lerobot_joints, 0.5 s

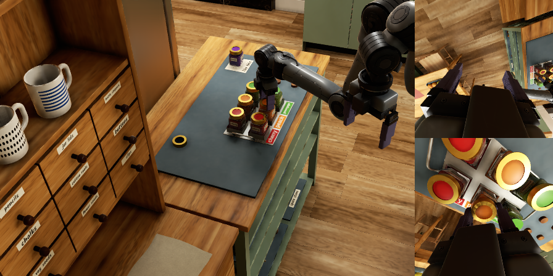R joints 1 9 87 87 -6 -97 -64, 73 -689 102, 0 1 -100, -31 -95 -1, 54. L joints 152 1 -115 115 -38 46 -147, 316 -54 528, 0 0 -100, 0 -100 0, 94. Torso joints 640. Base. Camera 1071 486 1333, -39 -63 -67, -81 58 -8
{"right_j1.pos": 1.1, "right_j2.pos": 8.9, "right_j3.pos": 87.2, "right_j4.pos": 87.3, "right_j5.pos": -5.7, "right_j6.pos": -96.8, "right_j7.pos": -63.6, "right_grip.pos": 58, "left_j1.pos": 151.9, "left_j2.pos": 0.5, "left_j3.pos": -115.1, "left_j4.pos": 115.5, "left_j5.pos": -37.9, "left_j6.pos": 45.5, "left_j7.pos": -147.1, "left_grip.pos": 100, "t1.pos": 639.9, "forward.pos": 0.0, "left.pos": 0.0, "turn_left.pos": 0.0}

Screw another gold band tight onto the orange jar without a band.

{"right_j1.pos": -0.7, "right_j2.pos": 9.9, "right_j3.pos": 79.6, "right_j4.pos": 86.0, "right_j5.pos": 24.1, "right_j6.pos": -96.3, "right_j7.pos": -19.4, "right_grip.pos": 46, "left_j1.pos": 151.9, "left_j2.pos": 0.5, "left_j3.pos": -115.1, "left_j4.pos": 115.5, "left_j5.pos": -37.9, "left_j6.pos": 45.5, "left_j7.pos": -147.1, "left_grip.pos": 100, "t1.pos": 639.8, "forward.pos": 0.0, "left.pos": -0.1, "turn_left.pos": 0.0}
